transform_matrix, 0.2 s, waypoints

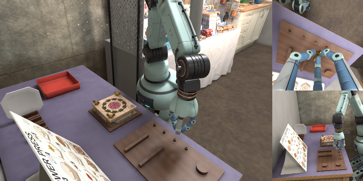R 254 406 87, 0 -1 -100, 8 100 0, 9, tips 0 -14 147, 10 7 147, -9 6 146. Base. Camera 690 650 560, -56 -62 -54, -75 66 1
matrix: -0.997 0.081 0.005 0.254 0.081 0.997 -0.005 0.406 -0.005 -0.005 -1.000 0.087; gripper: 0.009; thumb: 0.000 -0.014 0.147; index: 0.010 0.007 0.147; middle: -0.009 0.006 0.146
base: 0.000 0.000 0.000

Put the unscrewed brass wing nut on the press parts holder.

matrix: -0.998 0.058 0.005 0.252 0.058 0.998 0.005 0.442 -0.004 0.006 -1.000 0.072; gripper: 0.000; thumb: 0.000 -0.004 0.142; index: -0.001 -0.002 0.140; middle: 0.000 0.001 0.141
base: -0.001 0.000 0.000
